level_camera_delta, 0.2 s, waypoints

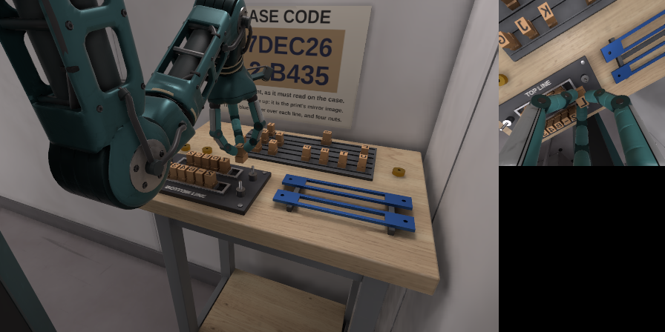R -20 260 541, 14 99 -6, 14 -8 -99, 16, tips 0 -16 153, 12 7 152, -16 9 153. Base. Camera 354, -1 50 87, 100 1 0

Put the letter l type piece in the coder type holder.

R459502460499498501485t500509496i493497497m511492495 B500500500
